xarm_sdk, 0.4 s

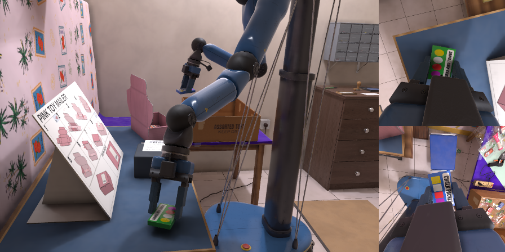R 349 -223 154, 26 0 -97, 33 -94 9, 49. L 498 704 45, 19 43 -88, 92 -39 0, 54. Base. Camera 535 1363 467, -12 -94 -30, -99 12 3
right.set_servo_cartesian([348.7, -223.4, 154.4, 174.6, -13.8, 20.9])
right.set_gripper_position(442)
left.set_servo_cartesian([497.5, 704.4, 45.0, 180.0, -28.0, 66.9])
left.set_gripper_position(487)
base.move(0.0, 0.0, 0.0)

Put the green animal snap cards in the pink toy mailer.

right.set_servo_cartesian([348.2, -224.0, 154.6, 174.7, -13.9, 20.9])
right.set_gripper_position(361)
left.set_servo_cartesian([484.7, 638.3, 87.6, 179.8, -25.9, 61.7])
left.set_gripper_position(406)
base.move(0.0, -0.1, 0.0)
